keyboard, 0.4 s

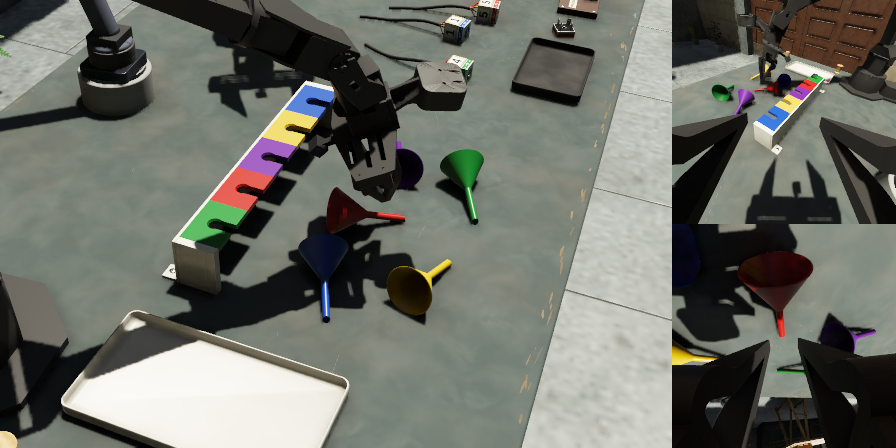R 74 588 750, 31 93 19, -14 -16 98, 26. L -43 481 1040, 13 37 -92, -98 -7 -16, 66. Camera 650, 2 65 76, 100 -3 0

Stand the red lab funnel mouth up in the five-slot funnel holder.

R> d14 f31 w3 x6
